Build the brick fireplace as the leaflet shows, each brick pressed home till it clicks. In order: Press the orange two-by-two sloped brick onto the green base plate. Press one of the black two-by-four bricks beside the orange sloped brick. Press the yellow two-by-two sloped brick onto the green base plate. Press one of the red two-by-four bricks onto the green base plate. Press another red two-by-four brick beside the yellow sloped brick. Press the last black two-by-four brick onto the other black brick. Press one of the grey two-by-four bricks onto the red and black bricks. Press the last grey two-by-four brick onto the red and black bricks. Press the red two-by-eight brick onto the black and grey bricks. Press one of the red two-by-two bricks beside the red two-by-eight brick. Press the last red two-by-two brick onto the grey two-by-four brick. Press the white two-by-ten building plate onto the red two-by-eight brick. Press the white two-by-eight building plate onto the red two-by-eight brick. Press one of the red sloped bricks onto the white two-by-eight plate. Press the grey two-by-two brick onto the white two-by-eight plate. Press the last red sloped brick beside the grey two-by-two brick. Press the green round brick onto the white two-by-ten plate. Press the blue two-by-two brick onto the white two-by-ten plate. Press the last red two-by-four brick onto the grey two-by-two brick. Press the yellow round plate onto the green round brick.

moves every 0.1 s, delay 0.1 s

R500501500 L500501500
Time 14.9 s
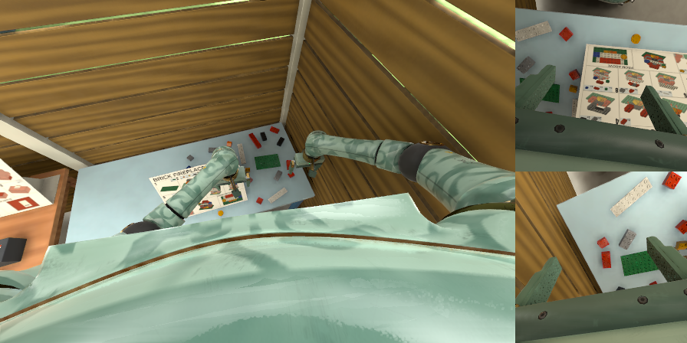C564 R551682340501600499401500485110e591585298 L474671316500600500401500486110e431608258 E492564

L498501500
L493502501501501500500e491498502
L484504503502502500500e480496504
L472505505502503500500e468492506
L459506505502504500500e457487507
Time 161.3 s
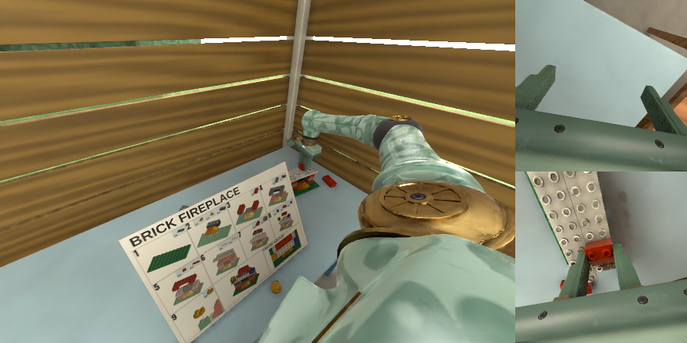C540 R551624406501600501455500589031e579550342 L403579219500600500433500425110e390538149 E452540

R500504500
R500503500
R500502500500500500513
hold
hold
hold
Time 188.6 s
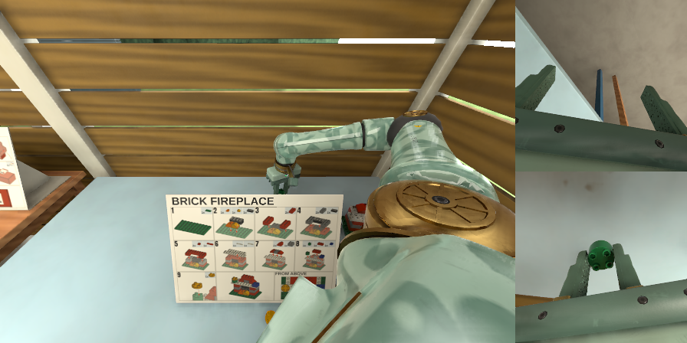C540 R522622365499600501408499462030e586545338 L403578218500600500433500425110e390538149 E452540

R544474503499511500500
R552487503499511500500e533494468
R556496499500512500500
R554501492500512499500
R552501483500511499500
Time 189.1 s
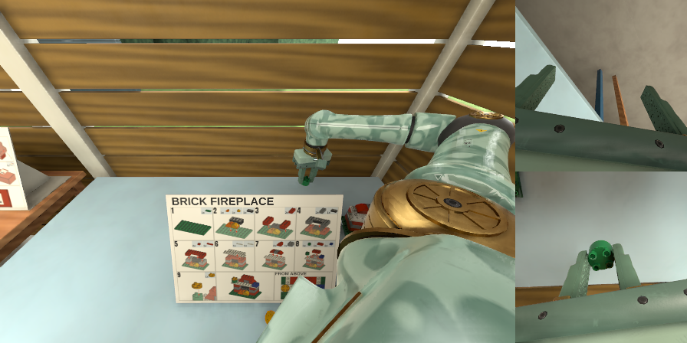C540 R548609365499600500401499485030e605540318 L403578218500600500433500425110e390538149 E452540

R549501475500511500500e525494455
R545501467500511500500e523496450
R540502462499511499500e519495449
R536503460499511499500e515494448
R532506462499510500500e511495450
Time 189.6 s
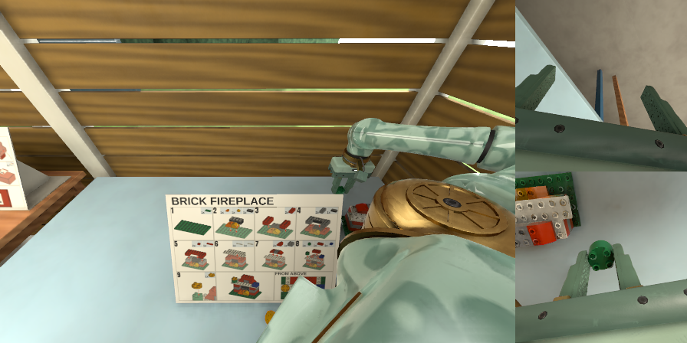C540 R571609351500600500400500504030e615537297 L403578218500600500433500425110e390538149 E452540

R523511473500507500500e506500465
R512515486500505500500e502504484
R504512495
R501505499
hold
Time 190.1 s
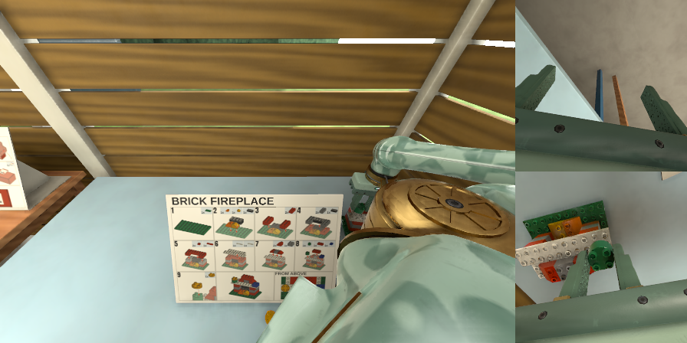C540 R581614339500600500401500516030e619537281 L403578218500600500433500425110e390538148 E452540

hold
R500509499
R499517499
R500516500
R502511501e500507501
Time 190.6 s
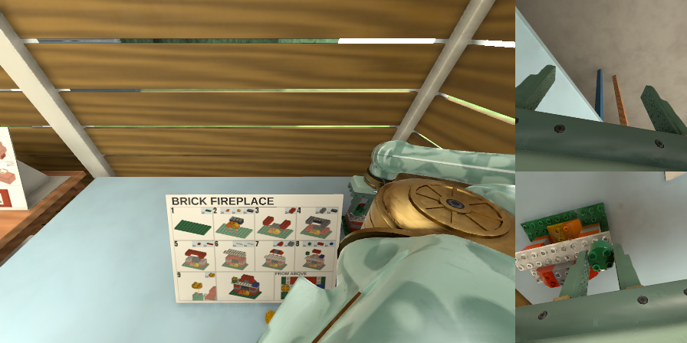C540 R581618339500600500401500516030e618539282 L403578218500600500433500425110e390538149 E452540

R501507501e500506500
R501506500
R500505500
hold
R500502500
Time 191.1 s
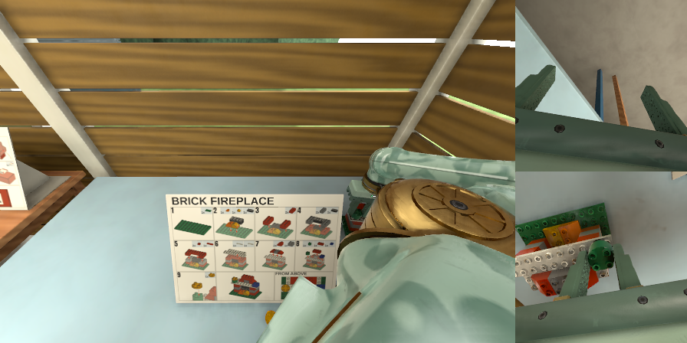C540 R581622339500600500401500516030e619541282 L403578218500600500433500425110e390538149 E452540

hold
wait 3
R499501500499499501500
hold
R499502500500500500500
R500502500
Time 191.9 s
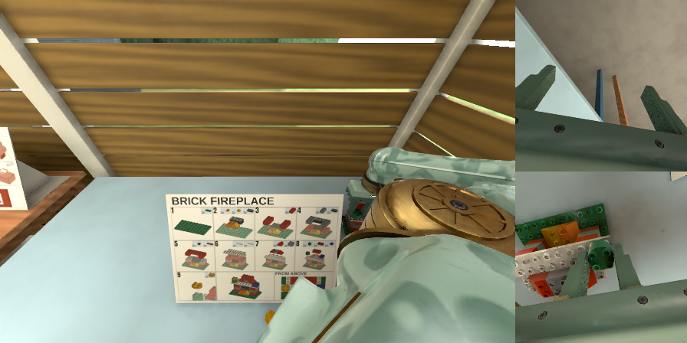C540 R581622339499600499401499515030e618541283 L403578218500600500433500425110e390538149 E452540

hold
hold
R501504499
R501506499
R501508500
R501510500
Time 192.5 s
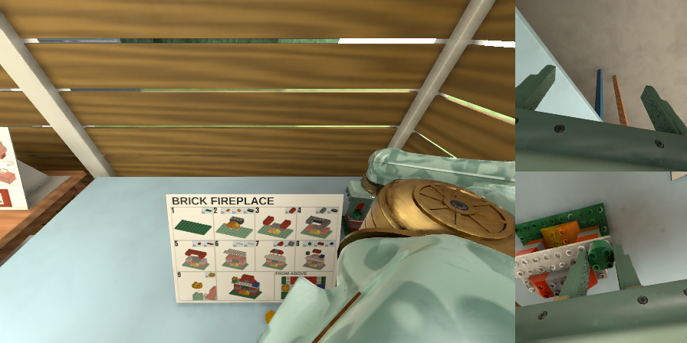C540 R581623340499600500401499515030e619541283 L403578218500600500433500425110e390538149 E452540

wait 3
R501506499
hold
R501504499
R501503500
R501502500
R501501500500501500510
R501501500500501500507
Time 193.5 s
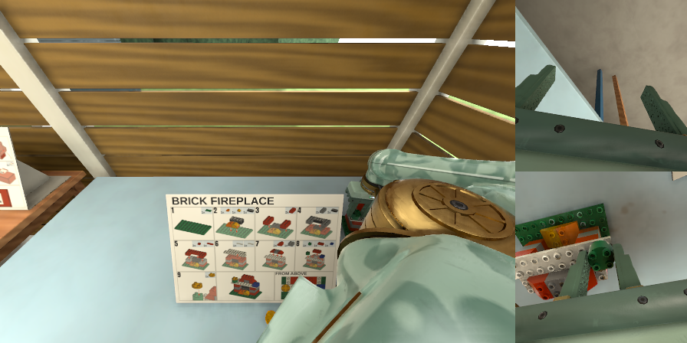C540 R581623339499600500401499515030e618541283 L403578218500600500433500425110e390538149 E452540

R500501500
hold
hold
hold
R498486502500497500500e500496499
R494473506500493499500e500491502
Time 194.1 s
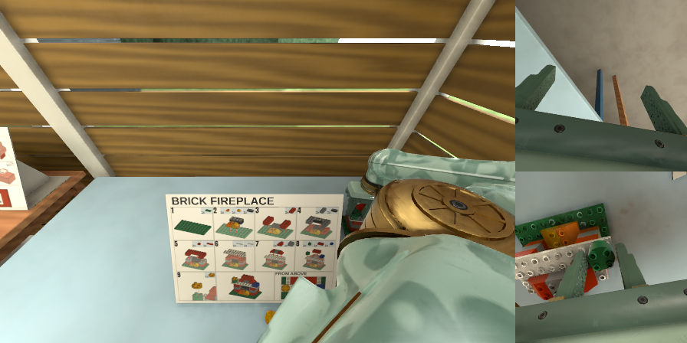C540 R581623339499600500401499516037e618541283 L403578218500600500433500425110e390538149 E452540

R482476516500485499500e496493522
R470488528500478500500e492500541
R463496536500473500500e487506551
R461500538500472500510e483509552
R460501538500472500500e479508551
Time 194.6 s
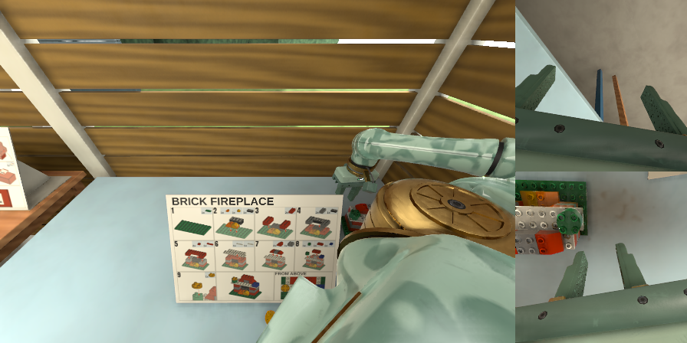C540 R570614351500600500401500484037e615540297 L403578218500600500433500425110e390538149 E452540

R459500537501472500500e474507550
R458500535501472500500
R457501532501472500500
R454501527500472500500
R450501521500472500500
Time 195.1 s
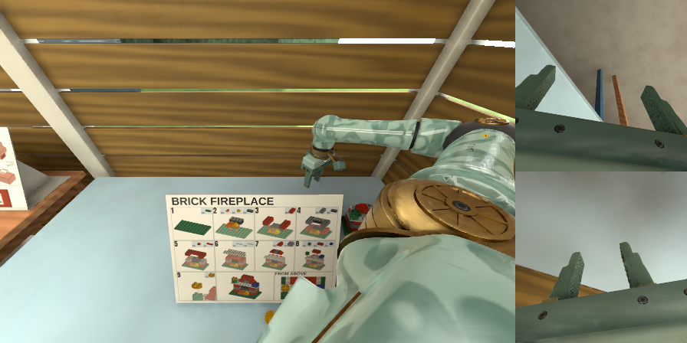C540 R547614370500600500423500436047e601543324 L403578218500600500433500425110e390538149 E452540

R448501513501472501500
R447501506501473501500
R447501499501473500500
R446501493501472500500
R447501486501472501500e465498518
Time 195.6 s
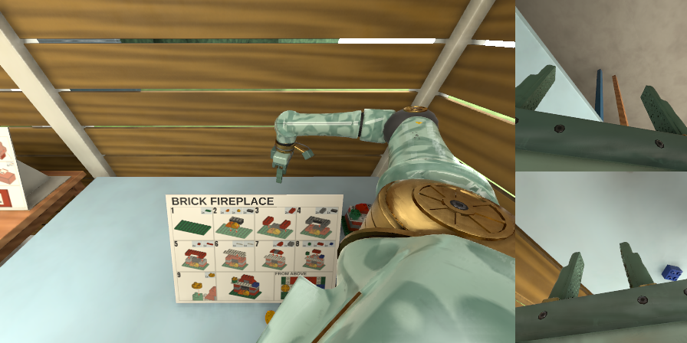C540 R519614376500600499465500406047e580544341 L403578218500600500433500425110e390538149 E452540

R449501481500472501500e463498516
R451502479500473500500
R452506477500473500500
R452512477500472501500
R455519479500472501500
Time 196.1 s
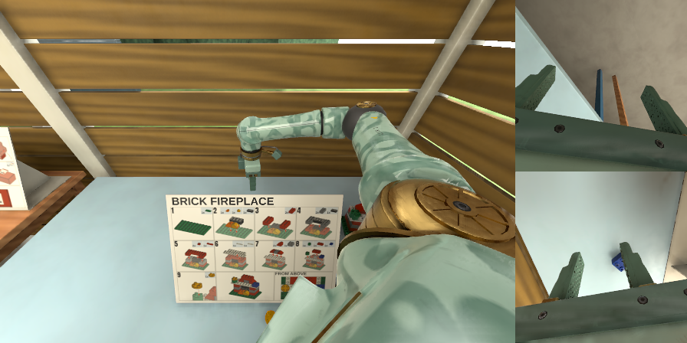C540 R488615365500600500523500403047e555546351 L403578218500600500433500425110e390538149 E452540

R463528483500474500500
R472534487500477501500
R484532493501482501500
R495524498501488501500
R500514500
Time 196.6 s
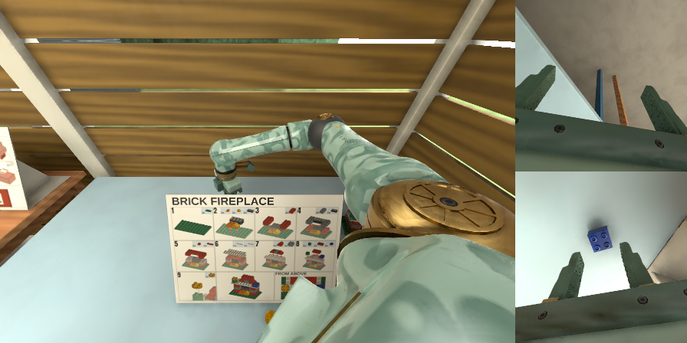C540 R473629358500600500560499420047e542553351 L403578218500600500433500425110e390538149 E452540

hold
R501501500500500500500
hold
R501502500
R501509500
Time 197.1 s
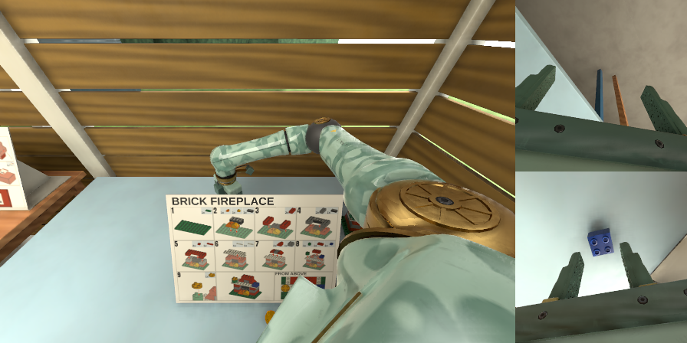C540 R473632358500600500564500423047e541555351 L403578218500600500433500425110e390538149 E452540

R501516500
R501518500
R501517500
R500512500
R500507500
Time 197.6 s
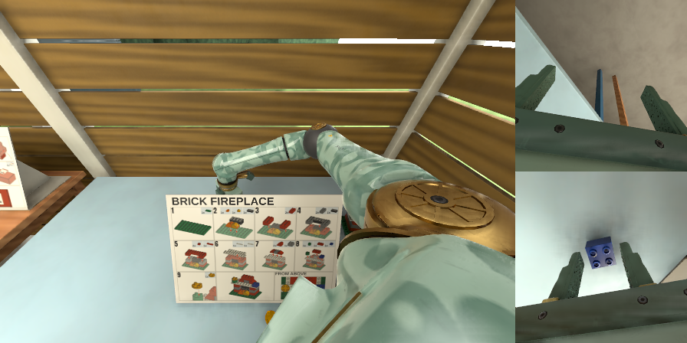C540 R473640358500600500563500423047e540558350 L403578218500600500433500425110e390538149 E452540

hold
hold
R501501499500500500460
R501501500500500500460
R500501500500500500460
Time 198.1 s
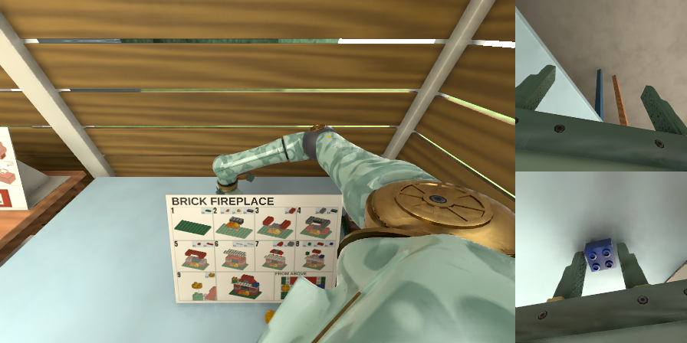C540 R473641358500600500564500423031e540559350 L403578218500600500433500425110e390538149 E452540

hold
hold
hold
R502486500500506500500e503488503
R504471501500514500500
R508459503500522500500
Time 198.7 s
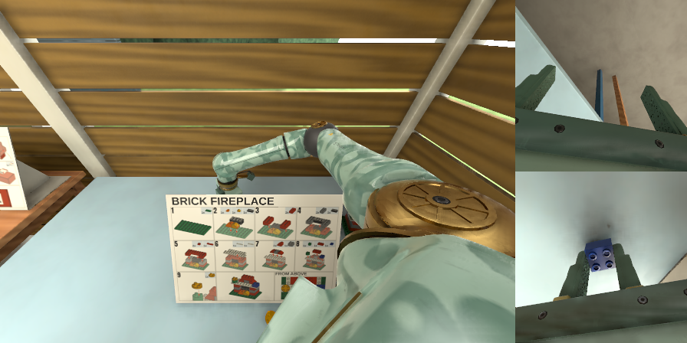C540 R473636358500600500558500419031e540557350 L403578218500600500433500425110e390538148 E452540

R514455505500527500500
R523457509499530500500
R532461513499531499500
R540469516499532499500
R545477518499532500500
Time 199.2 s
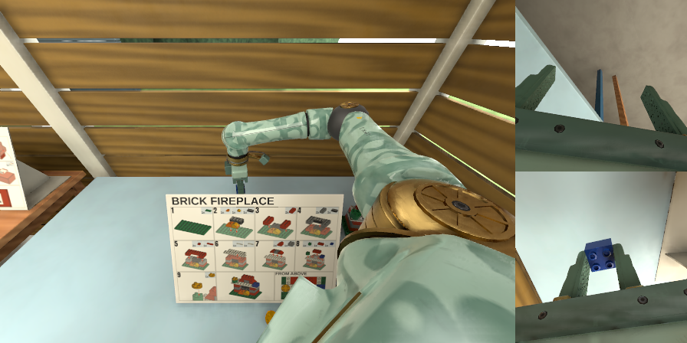C540 R485614363500600500509500400031e553545351 L403578218500600500433500425110e390538149 E452540

R548485520500531500500
R549490521500531499500
R550495521500532499500
R550498521500532500500
R550500521500531500500
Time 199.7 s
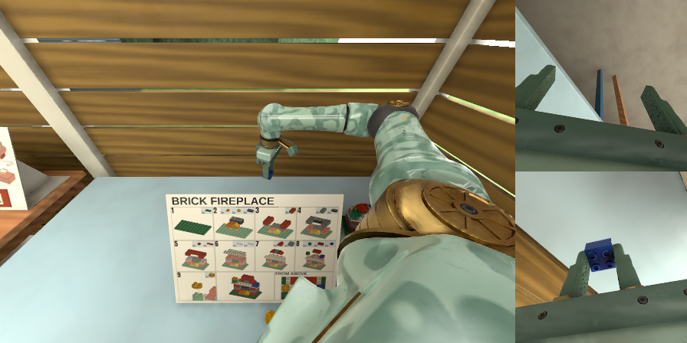C540 R511607374500600500451500413031e575542344 L403578218500600500433500425110e390538149 E452540

R551501521500531500500
R551501521500531500500
R550501520500531499500
R548501520500530499500
R544501519500528500500
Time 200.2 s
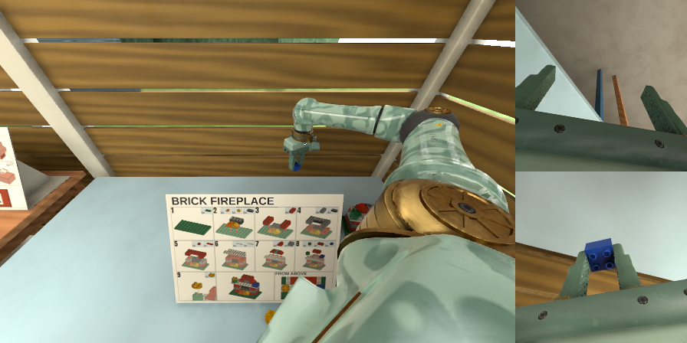C540 R538607386500600500411500455031e589543336 L403578218500600500433500425110e390538149 E452540

R535501515500522500500
R525501510500515500500
R513501505500508500500
hold
hold
